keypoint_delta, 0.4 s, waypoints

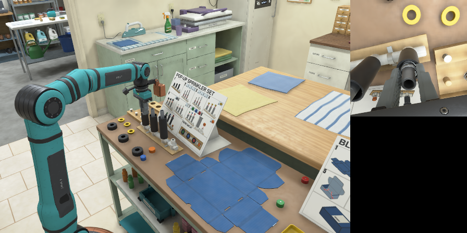R -193 678 1272, 0 100 0, -61 0 79, 25. Base. Camera 793, -2 49 87, 100 4 0

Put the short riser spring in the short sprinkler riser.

R501502500510499486489499513 B500500500
